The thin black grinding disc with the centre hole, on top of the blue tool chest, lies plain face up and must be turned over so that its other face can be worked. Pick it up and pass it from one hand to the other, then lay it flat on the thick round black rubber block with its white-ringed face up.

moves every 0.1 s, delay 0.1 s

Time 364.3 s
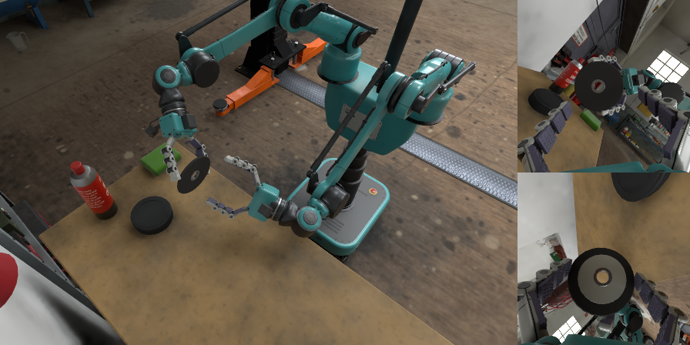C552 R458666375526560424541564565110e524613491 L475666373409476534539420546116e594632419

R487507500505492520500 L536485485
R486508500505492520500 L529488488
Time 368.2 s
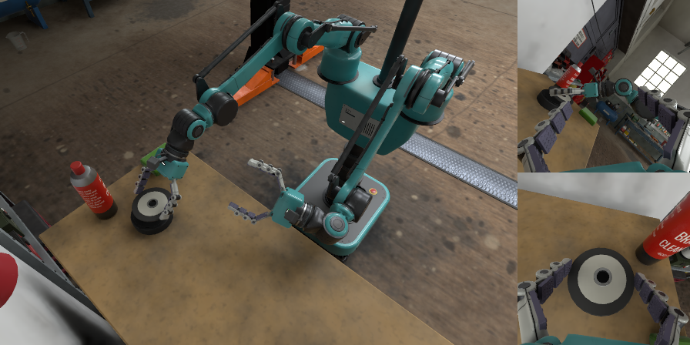C552 R426692371453572449427500568110e527624480 L489661367410476535539420546116e601625416

R493510493
R495511495
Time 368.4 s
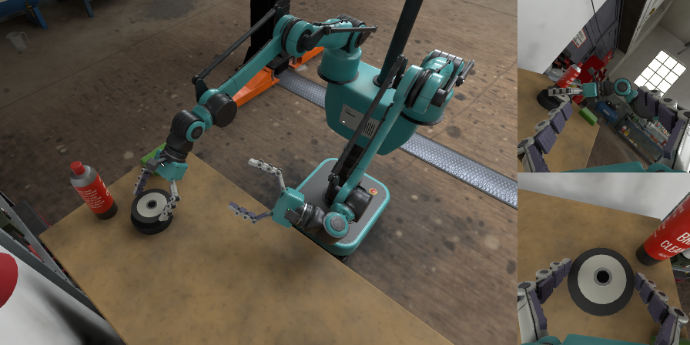C552 R424694369453573449427501568110e526629478 L489661367410476535539420546116e601625416

R497510498500500500500
R500507500500500500510
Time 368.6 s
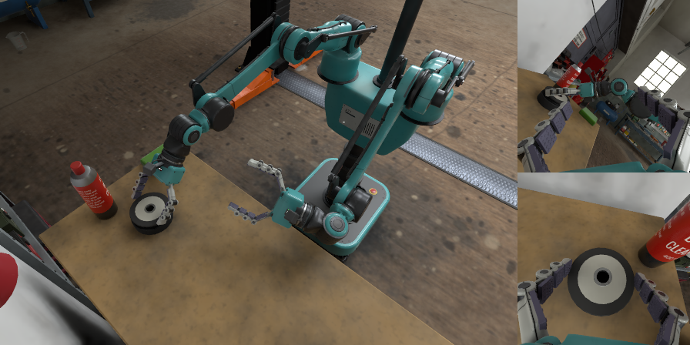C552 R423696368454573449427501568110e526631478 L488662367410476535539420546116e601625416

R501504501
hold
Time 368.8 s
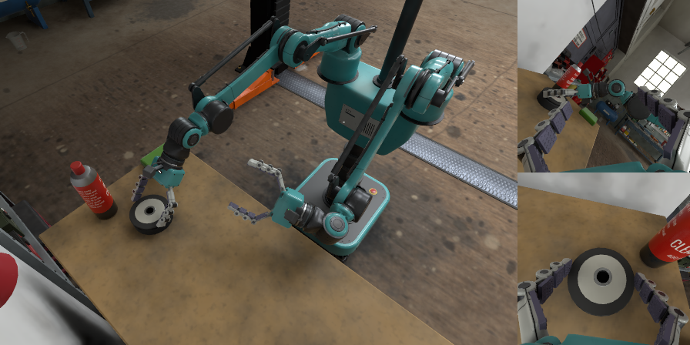C552 R423698368454573449427501568110e525633478 L489661367410476535539420546116e601625416

hold
hold
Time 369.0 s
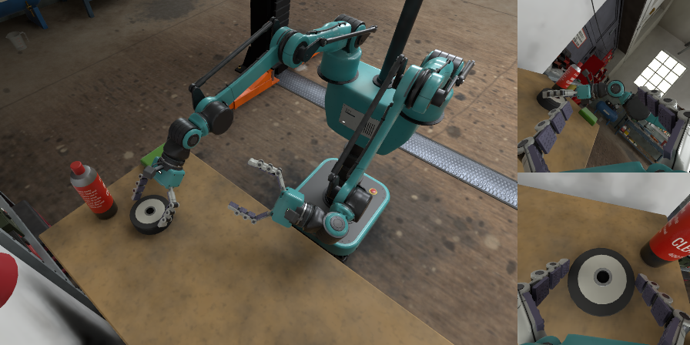C552 R423699368454573449427501568116e525634478 L489661367410476535539420546116e601625416

hold
hold
